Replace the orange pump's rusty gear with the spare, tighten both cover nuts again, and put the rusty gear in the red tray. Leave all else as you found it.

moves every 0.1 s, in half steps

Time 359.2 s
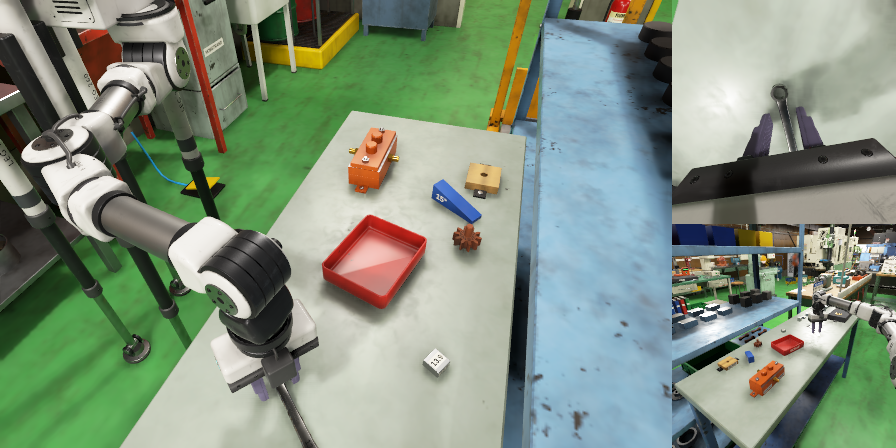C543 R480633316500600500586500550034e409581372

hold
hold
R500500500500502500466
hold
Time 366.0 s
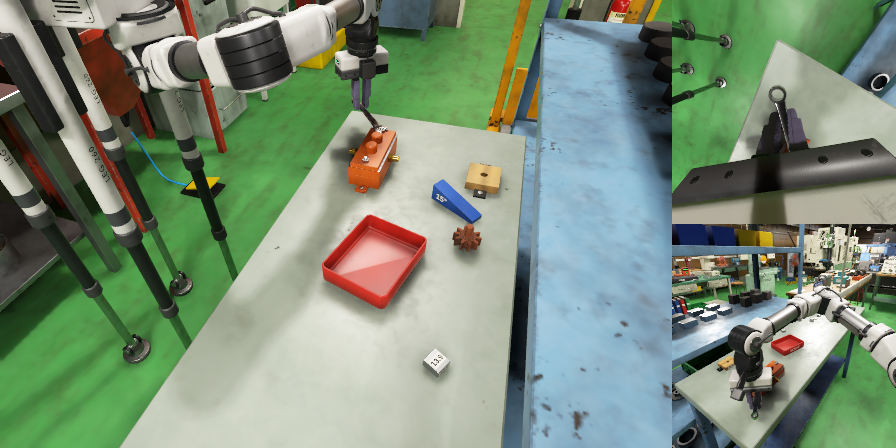C543 R516620482499600500596501529012e474556403

R541500509500536498500
R545500506500538498500
R544500502500538498500
R543500500499536496500
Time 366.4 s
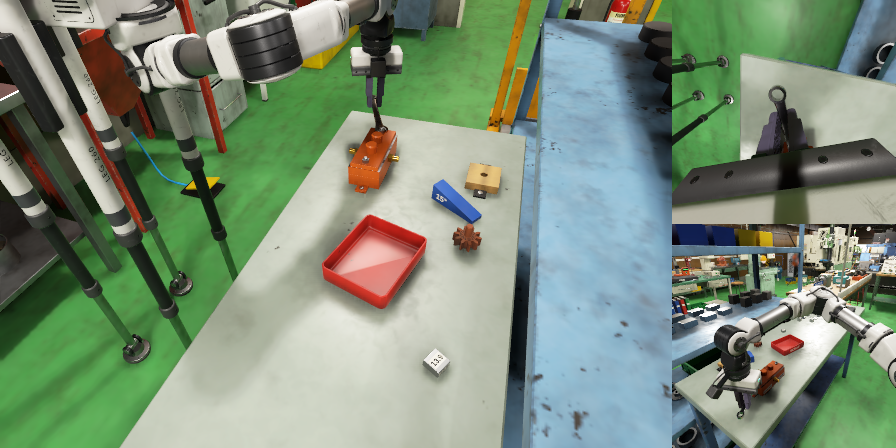C543 R524620484499600500600501501012e477555407

R544500496499536496500
R546500493500538498500
R547500491500538498500
R546500487499538496500
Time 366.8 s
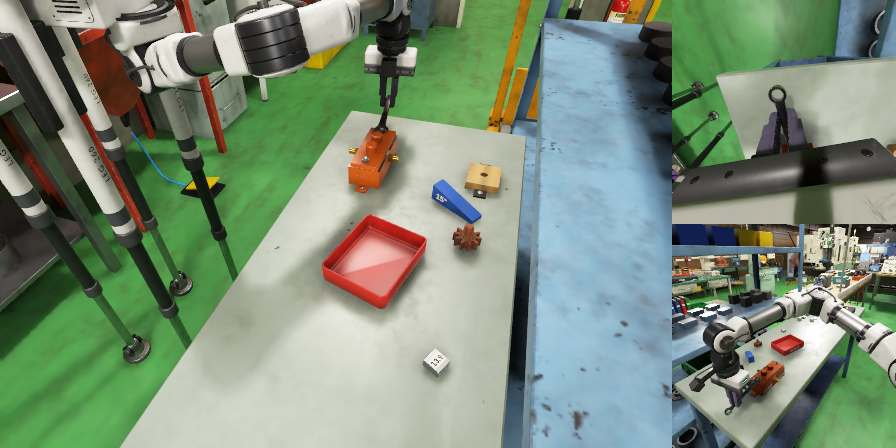C543 R532620483499600500596501474012e479555410

R543500484499538496500
R543500482499538496500
R544500477499538496500
R543500473499538496500
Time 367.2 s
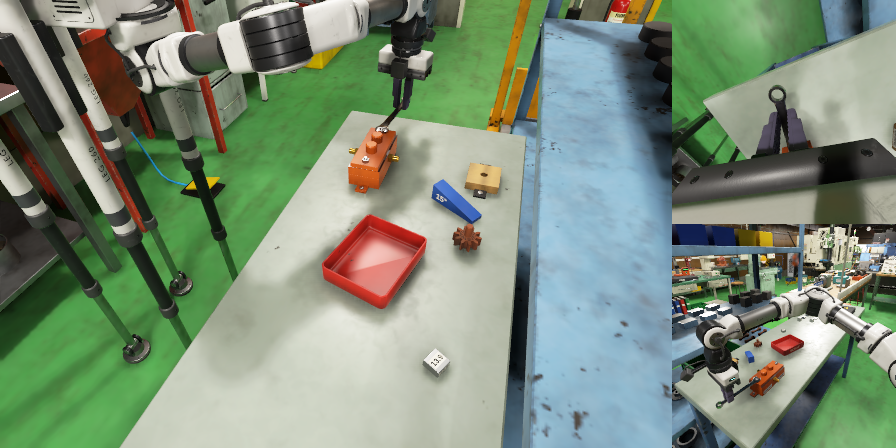C543 R540620480499600500586501448012e481555412

R541500472497538497500
R538500468497538497500
R537500467497538497500
R536500463497540497500
